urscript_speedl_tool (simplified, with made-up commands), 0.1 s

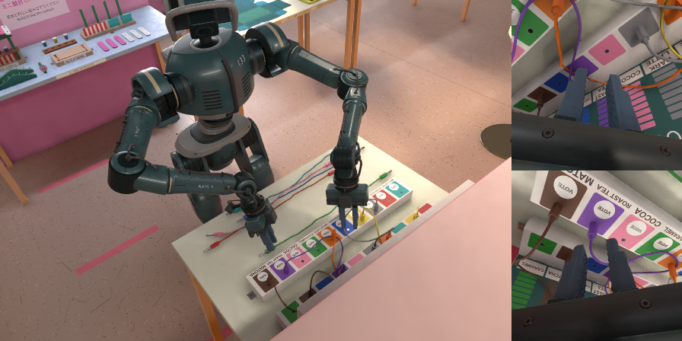R -44 974 724, 28 93 -23, 20 18 96, 22. L 185 960 766, 7 94 -34, 95 -17 -26, 22. Base. Camera 1119, -6 68 73, 100 9 0

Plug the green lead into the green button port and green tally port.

right: speedl(in_tool([-0.008, 0.083, -0.049, 0.08, 0.62, -0.64]), a=5)
right: rq_move(203)
left: speedl(in_tool([0.266, 0.045, -0.091, -0.07, 0.71, 0.43]), a=5)
left: rq_move(203)
set_base([0.000, 0.000, 0.00])
